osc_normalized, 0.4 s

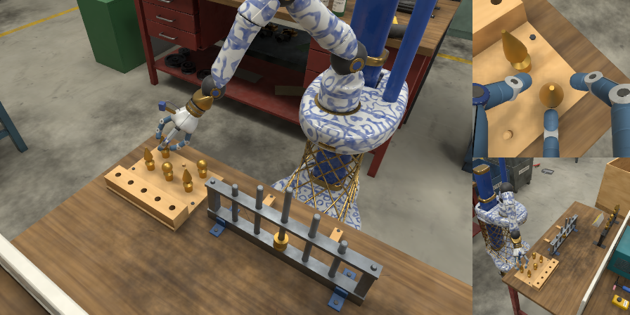R 513 -414 58, 50 -47 -73, -86 -39 -34, 49, tips 0 -33 147, 28 16 147, -28 16 146. Base. Camera 1081 213 777, -61 -38 -69, -53 85 0

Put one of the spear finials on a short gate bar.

[0.000, -0.003, 0.000, 0.000, 0.000, 0.000, 0.44, 0.000, 0.032, 0.003, -0.036, -0.023, 0.002, 0.026, -0.011, -0.002, 0.000, 0.000, 0.000]
